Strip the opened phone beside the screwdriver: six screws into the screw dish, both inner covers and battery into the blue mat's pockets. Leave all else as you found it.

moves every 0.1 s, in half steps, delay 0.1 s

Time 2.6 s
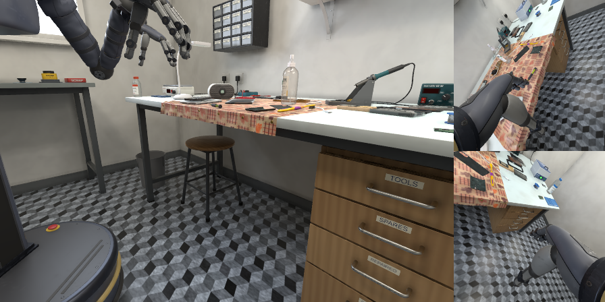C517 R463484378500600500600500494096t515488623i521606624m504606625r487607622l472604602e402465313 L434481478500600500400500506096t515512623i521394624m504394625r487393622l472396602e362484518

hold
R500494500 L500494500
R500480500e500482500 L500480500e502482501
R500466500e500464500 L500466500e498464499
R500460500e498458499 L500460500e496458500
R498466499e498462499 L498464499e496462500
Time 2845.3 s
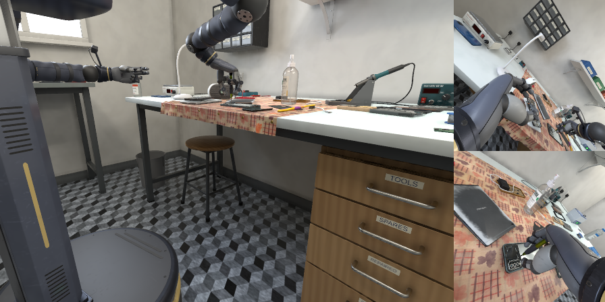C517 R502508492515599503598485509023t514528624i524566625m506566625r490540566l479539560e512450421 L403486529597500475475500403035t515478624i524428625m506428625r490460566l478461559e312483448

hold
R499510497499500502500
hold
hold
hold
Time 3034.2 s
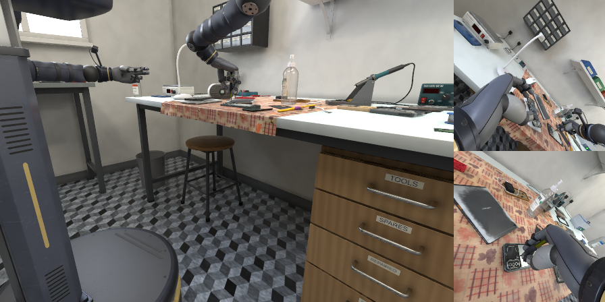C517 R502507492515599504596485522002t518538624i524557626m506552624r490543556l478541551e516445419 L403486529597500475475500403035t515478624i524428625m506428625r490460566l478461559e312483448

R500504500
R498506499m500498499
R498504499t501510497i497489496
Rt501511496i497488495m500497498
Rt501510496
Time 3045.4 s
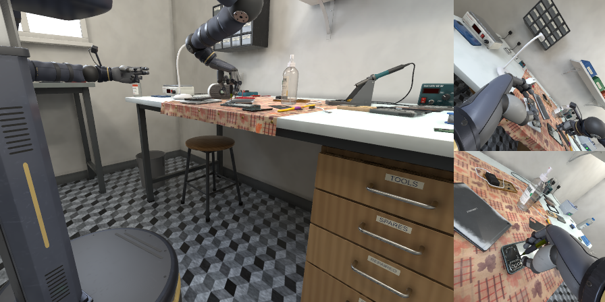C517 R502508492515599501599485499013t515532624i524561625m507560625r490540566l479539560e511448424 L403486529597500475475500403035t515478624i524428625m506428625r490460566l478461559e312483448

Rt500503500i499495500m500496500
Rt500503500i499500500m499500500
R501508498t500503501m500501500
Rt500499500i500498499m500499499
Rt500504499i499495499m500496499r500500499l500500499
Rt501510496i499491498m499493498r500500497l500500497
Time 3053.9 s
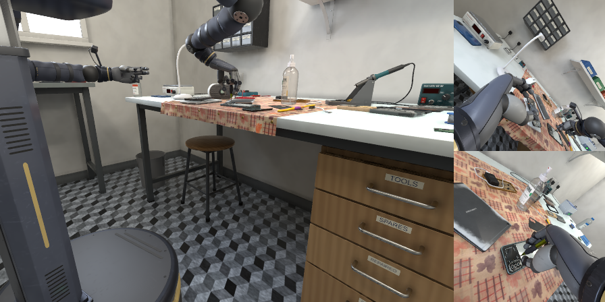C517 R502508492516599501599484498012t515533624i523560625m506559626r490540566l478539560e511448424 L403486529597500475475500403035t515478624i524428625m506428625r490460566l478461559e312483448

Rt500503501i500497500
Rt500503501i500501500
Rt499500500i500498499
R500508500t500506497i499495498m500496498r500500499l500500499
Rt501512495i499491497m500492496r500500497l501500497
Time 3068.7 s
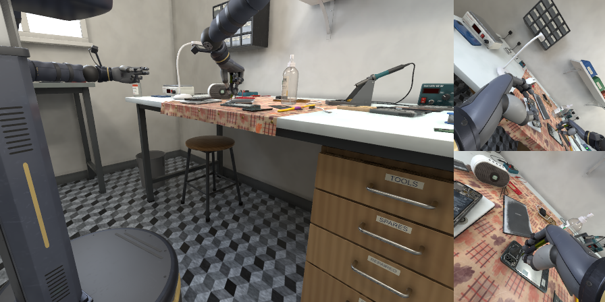C517 R503508491510599513559484579004t516536624i525557626m506554625r490542558l479541553e526434402 L403486529597500475475500403035t515478624i524428625m506428625r490460566l478461559e312483448

R500496500
R498496499
R498498499
hold
R500504500
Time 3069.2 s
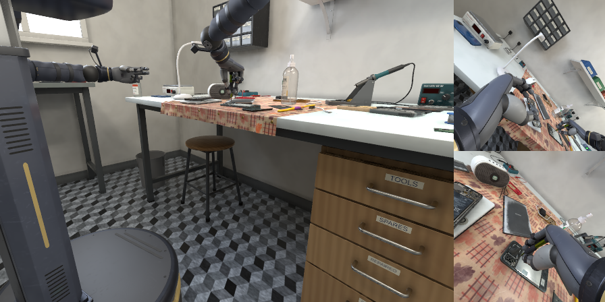C517 R503507491510599513559484579004t516536624i525557626m506554625r490542558l479541553e526434402 L403486529597500475475500403035t515478624i524428625m506428625r490460566l478461559e312483448

R500506500
R500504500
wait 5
R500504500
R500506500
R501506498
Rr500500499
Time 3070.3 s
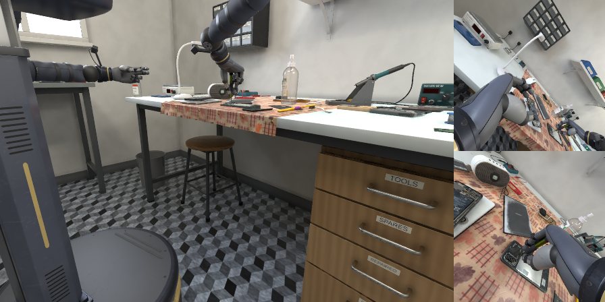C517 R503508491510599513559483579004t516536624i525557626m506554625r490542558l479541553e526435402 L403486529597500475475500403035t515478624i524428625m506428625r490460566l478461559e312483448

R500506500499500502500t501508498l500500499
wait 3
Rt501506498i499496499
Rt501505498m500498499r500500501l500500501
hold
Rt501504499r500500502l501499502
Rt501507498i498495498m500497499
Ri499496499r499500500l501500500
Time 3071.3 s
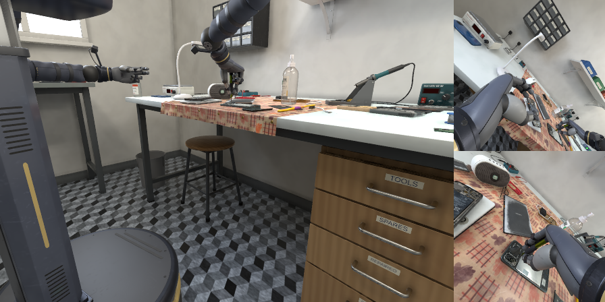C517 R503508491509599513559484579004t516536624i525557626m506554625r490542559l478541553e526435402 L403486529597500475475500403035t515478624i524428625m506428625r490460566l478461559e312483448

Rt500502500i500499500m500499500r500500499l500501499
Rt500499500i500501500m500501500
Rt500498500i500502500m500503500
Rt500497500i500504500m500504500
Rt500496500i500504500m500505500
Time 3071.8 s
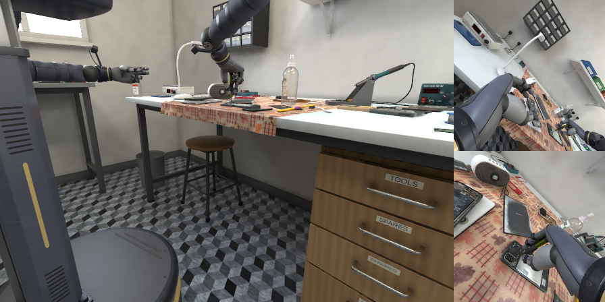C517 R503508491509599513559484579007t516535624i525558626m506555625r490542559l478541553e526435402 L403486529597500475475500403035t515478624i524428625m506428625r490460566l478461559e312483448

Rt500493500i500508500m500511500r500499503l500498502
Rt500495500i499506499m500509500r500498503l500499504
Ri499503499m500506500r500497504
Rm500501500r500499503l500500503
R501506498500504500500
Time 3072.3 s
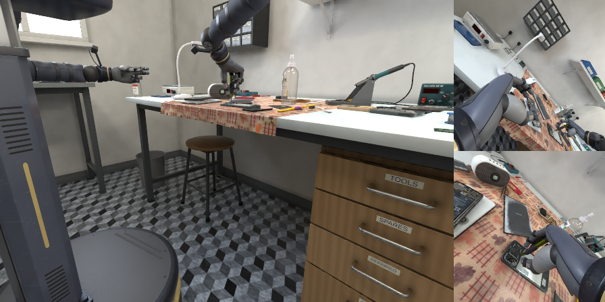C517 R503508491509599513559484579023t515528624i524566625m506566625r490540562l478540556e526435402 L403486529597500475475500403035t515478624i524428625m506428625r490460566l478461559e312483448

R501508498500518500500r500500502l500500502
R498508499499536502500r500500502l501500501
R497508501499558502500e475526553
R499508502500574500500r500501501l501499501e463534569
R498508503498580499500r500501501e455538573
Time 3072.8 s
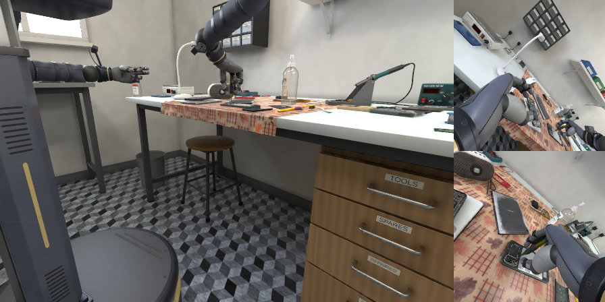C517 R503508491511599511578484560023t515528624i524566625m506566625r490539565l479540559e523438409 L403486529597500475475500403035t515478624i524428625m506428625r490460566l478461559e312483448

R498508503497578501500
R496508502497564501500
R497508501498548499500
R500508500498528499500
hold
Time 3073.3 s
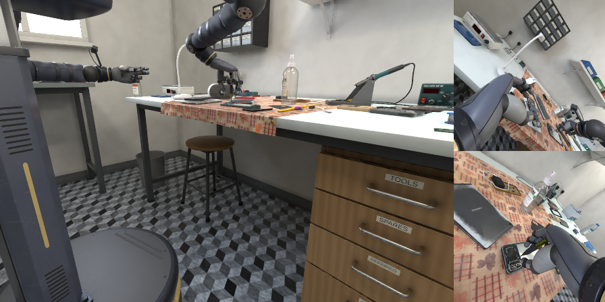C517 R502508492516599502599484503023t516528624i524566625m506566625r490540566l479539560e512447424 L403486529597500475475500403035t515478624i524428625m506428625r490460566l478461559e312483448

hold
hold
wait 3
R498508499t499505500i500496500m500495500
hold
Ri500496500m500495500
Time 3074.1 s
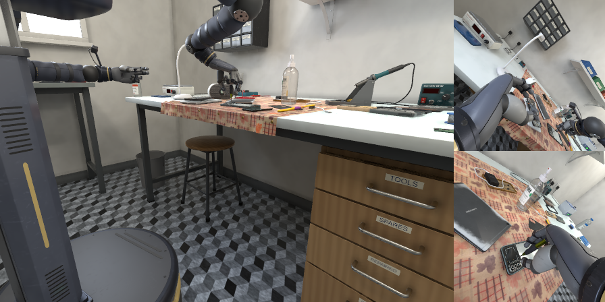C517 R502508492516599501599484499019t515530624i524564625m506563625r490540566l479539560e511447425 L403486529597500475475500403035t515478624i524428625m506428625r490460566l478461559e312483448

Rt500504500i500496500m500495500
R499512497t500504500i500496500m500495500
R500514496t500504500i500496500m500496500
R500516496t500501500i499500500m500499500
R502518497499500502500t501506498i499497499m500497498r500500499l500500499
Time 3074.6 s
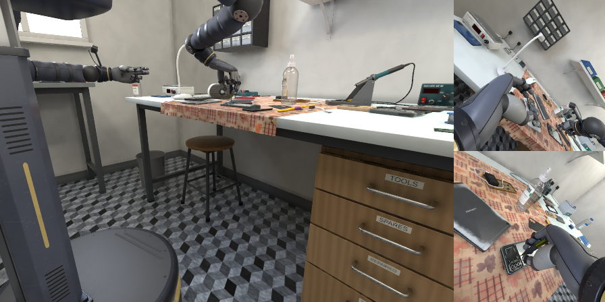C517 R502508492517599501599483498007t515536625i524559625m506557626r490540566l479539560e511448425 L403486529597500475475500403035t515478624i524428625m506428625r490460566l478461559e312483448

R502518497499498502500t502513495i499494498m500494497r500500497l500500497
R502518497499494502500t502517493i499491497m499493496l501500497
R502518497499488502500r500500497
R502518497499484502500t501516494i498491497m500494497r500500497l501501497
R502518497497480501500
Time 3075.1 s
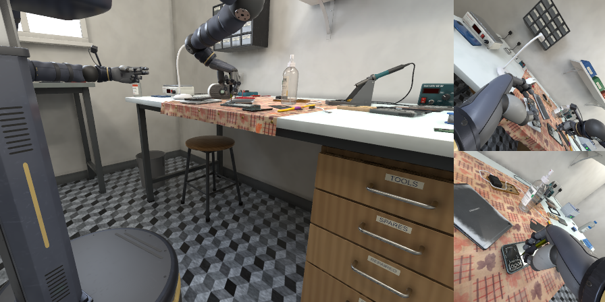C517 R502508492516599503599484504003t515538623i524558625m505554623r490540563l479539557e512447424 L403486529597500475475500403035t515478624i524428625m506428625r490460566l478461559e312483448

R502518497497478501500m500496499r500500497l500500498e514490485
R503518495499476502500t502516494r500500497l500500498
R503518495498476503500
R503518495496476502500
R502518497497476501500r499501498l500501498
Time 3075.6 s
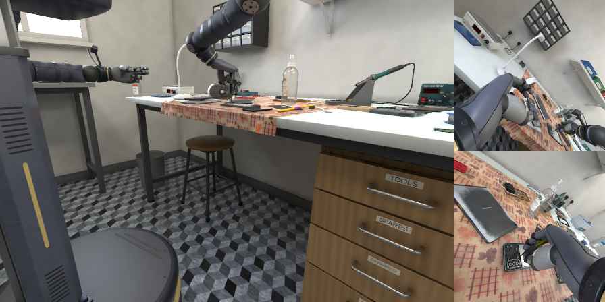C517 R502508491515599506595484525003t515538623i524558625m506554624r491540559l479540553e516444419 L403486529597500475475500403035t515478624i524428625m506428625r490460566l478461559e312483448

R502518497497476501500
R503518495499476502500
R503518495499476502500r500502499l500501499
R503518495497476501500
R502518497497476501500i498490496e512488482
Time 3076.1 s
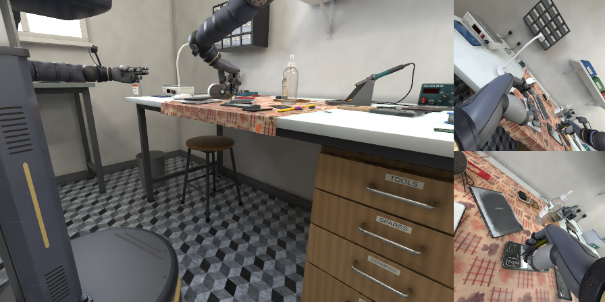C517 R502508491514599509587483546003t515538623i524558625m506554624r490542556l478541551e520442413 L403486529597500475475500403035t515478624i524428625m506428625r490460566l478461559e312483448

R502518497497476501500e512488482
R503518495499476502500e511490479
R503518495499476502500
R503518495496476502500
R503518495496476502500
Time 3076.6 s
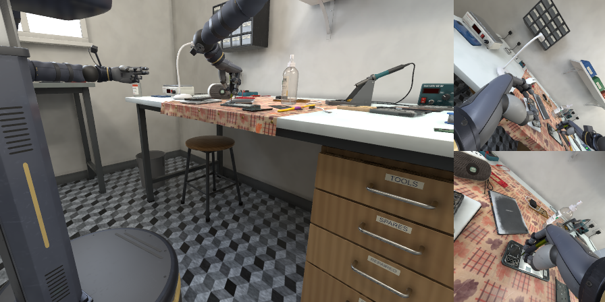C517 R503508491512599512575483564003t515538624i524558625m506554624r490542556l478542551e523438408 L403486529597500475475500403035t515478624i524428625m506428625r490460566l478461559e312483448

R502518497497476501500
R502518497497476501500
R503518495499476502500
R503518495499476502500
R502518497497476501500
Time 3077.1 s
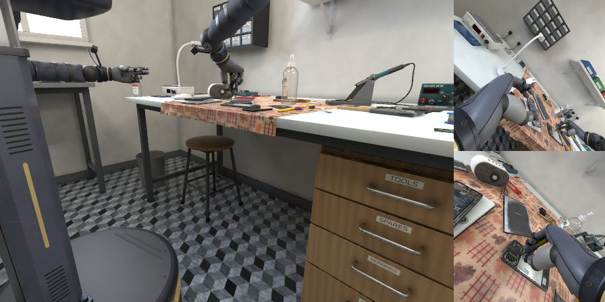C517 R503508491509599514558483580003t515538623i524558625m506554624r490542556l478542551e526435402 L403486529597500475475500403035t515478624i524428625m506428625r490460566l478461559e312483448

R502518497497478501500
R502518497497478501500
R505518496497476501500e506486487
R505518496498476503500
R504518498498476503500t501516494i498490496m500497499r500501499
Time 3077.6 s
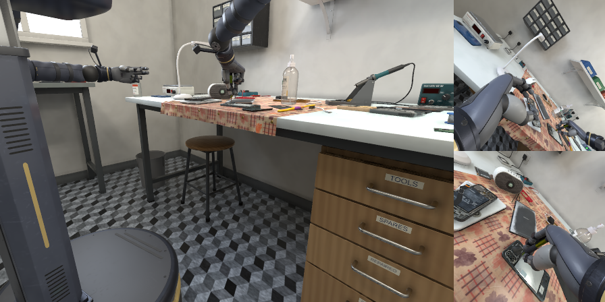C517 R503508491506599516539483591003t515538623i524558625m506554624r490542556l478542551e528431398 L403486529597500475475500403035t515478624i524428625m506428625r490460566l478461559e312483448

R502518497497476501500
R502518497497476501500
R504518498497476501500
R504516498497478501500
R504514498497480501500
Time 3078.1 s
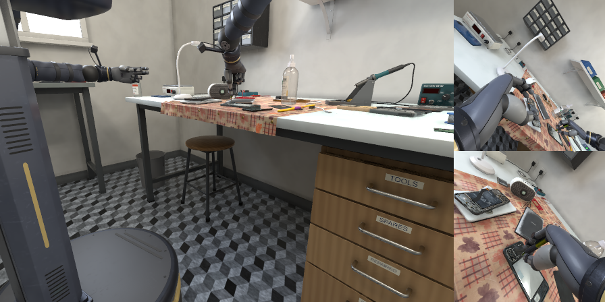C517 R503508491502599516518484597003t514538623i524558625m506554624r490543556l478542551e529427395 L403486529597500475475500403035t515478624i524428625m506428625r490460566l478461559e312483448

R504514498499482502500
R502514497499486502500
R501512498497492501500
hold
hold
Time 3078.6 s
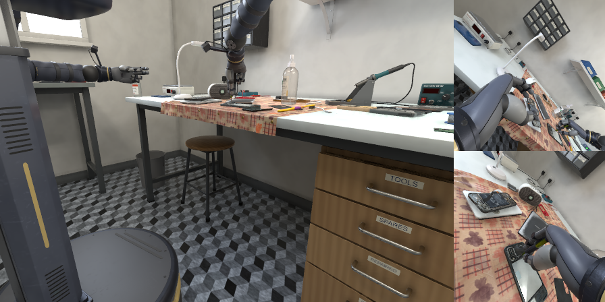C517 R503508491500599516506484599003t514538623i524558625m506554625r490543556l478542551e530424395 L403486529597500475475500403035t515478624i524428625m506428625r490460566l478461559e312483448

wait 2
R501510498t501508497i499495498m500498499
Rt500499500i500499500m500499500
R501508498t500498500i500501500m500501500
R500508500500502500500t500498500i500503500m500503500
R498508499500518500500t500497500i500504500m500504500
R499508497497538501500t500493500i500507500m500510500r500499502l500499501e495526504
R497508498497558501500t501493500i500504500r500496503l500498505e491534518
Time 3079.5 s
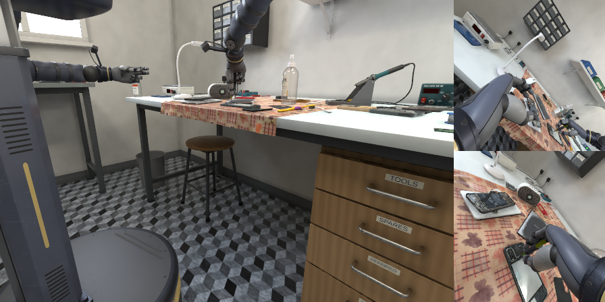C517 R503508491501599516511484598009t514535624i524561625m506557625r490543556l478542551e529426395 L403486529597500475475500403035t515478624i524428625m506428625r490460566l478461559e312483448

R494508501500572500500i500503500r500498506l500499504e484544535
R494508501500578500500r500499504l501498504e479544551
R497508501500580500500r500500503l501499504e472546563
R497508501498580499500t501500501m501500501r500501504l501499504e466544571
R496508502497580501500l500501503e460542574
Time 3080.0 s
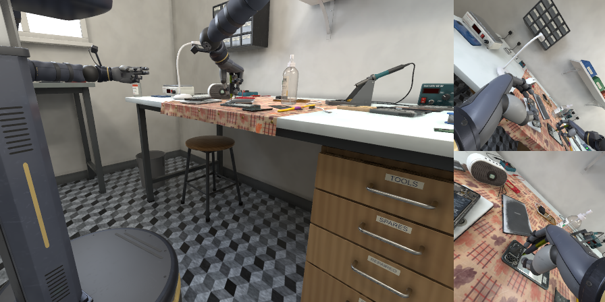C517 R503508491510599513568484571022t514528624i524566625m506565625r490540561l479539556e525436405 L403486529597500475475500403035t515478624i524428625m506428625r490460566l478461559e312483448

R497508505497580501500r500500502l500500502e453542572
R498508503498578499500r500500502l500500501e451538568
R497508501498564499500r500499501
R499508502498548499500
R500508500499528502500r500500501
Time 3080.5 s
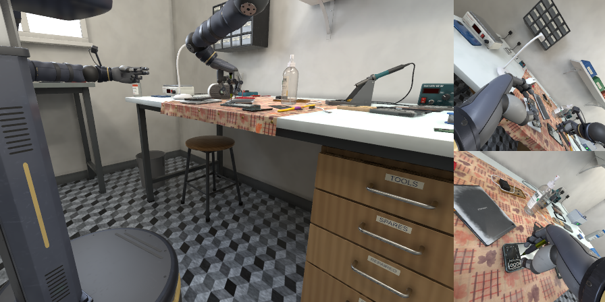C517 R502508492515599503598484510022t515528625i524566625m507565626r490541565l479539560e514445423 L403486529597500476476500403035t515478624i524428625m506428625r490460566l478461559e312483448

R500508500
hold
hold
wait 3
Rt500505500i500496500m500494500
R501508498
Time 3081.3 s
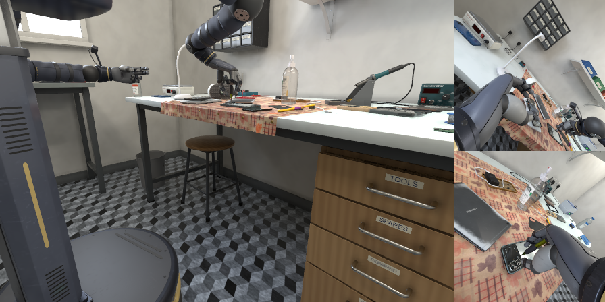C517 R502508492515599501599485498022t515528625i524566625m507565626r490541566l479539560e511447425 L403486529597500475475500403035t515478624i524428625m506428625r490460566l478461559e312483448

R503508499t500506500i500496500m500494500
Rt500505500i500495500m500494500
Rt500505500
Ri500495500m500499499
Rt500504498i499499499m499497498r500500499
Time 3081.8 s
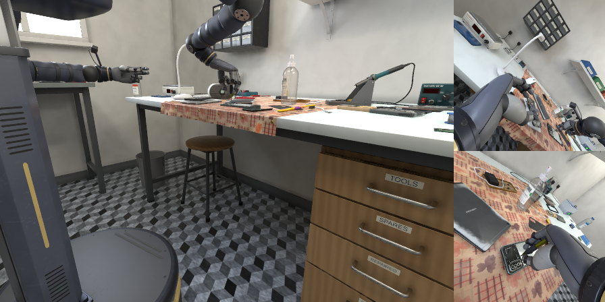C517 R502508492515599501599485498008t515536625i524559625m507558626r490541566l479539560e511447425 L403486529597500475475500403035t515478624i524428625m506428625r490460566l478461559e312483448

Rt501510496i499496498m499493497r500500497l500501498
Rt501516494i498494497m499491496l501500497
Rt501516494i499492497m500492496r500500497l501501497
R501510498t501516494r500500497l501501497
R501512498t501516494i499492497m500493497
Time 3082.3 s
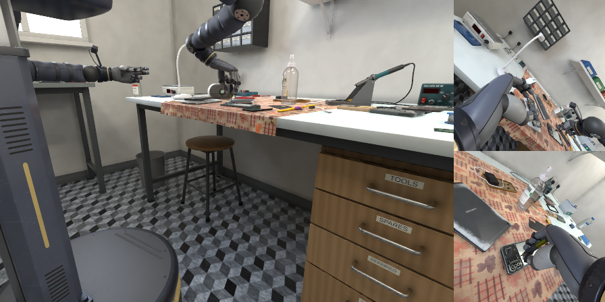C517 R502508492515599501599485498004t515538624i524558625m506555625r490541563l479539557e511447425 L403486529597500475475500403035t515478624i524428625m506428625r490460566l478461559e312483448

R501514498r500500497l500500498
R501516498r499500497l500500498
R501518498498498499500
R501518498498496499500r500501497l500501498
R502518497499492502500
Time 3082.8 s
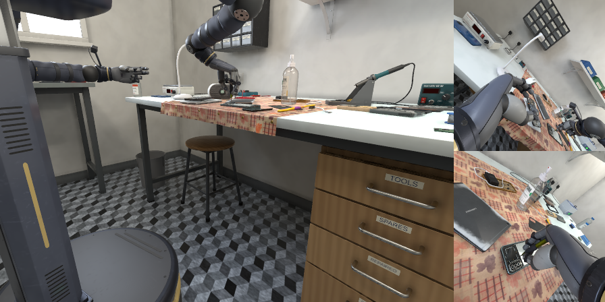C517 R502508492516599502599484498003t515538624i524558625m506555625r490541559l479540554e511447425 L403486529597500475475500403035t515478624i524428625m506428625r490460566l478461559e312483448

R502518497499486502500
R502518497499482502500r499501499l500501498
R502518497499478502500
R502518497497476501500
R503518495497476501500r500501499e516488482
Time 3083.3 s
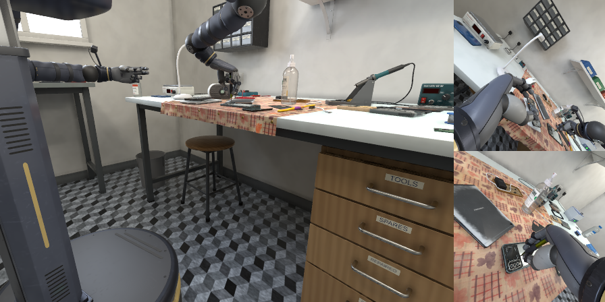C517 R502508491516599504598484512003t516538624i524558625m506555625r490542557l478542551e514446422 L403486529597500475475500403035t515478624i524428625m506428625r490460566l478461559e312483448

R503518495499476502500
R502518497498476503500
R502518497496476502500
R502518497497476501500
R502518497499476502500
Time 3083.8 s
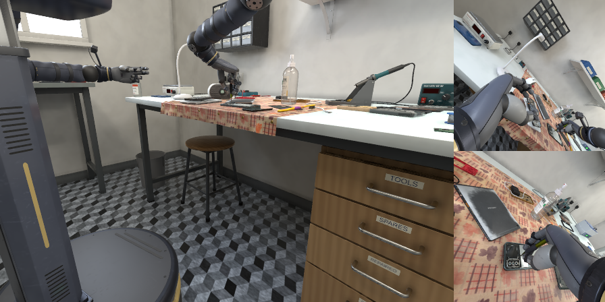C517 R502508491515599507593484534003t516538624i524558625m506555625r490543556l478542551e518442417 L403486529597500475475500403035t515478624i524428625m506428625r490460566l478461559e312483448

R503518495499476502500
R503518495497476501500
R502518497497476501500
R502518497499476502500e511488479
R503518495499476502500
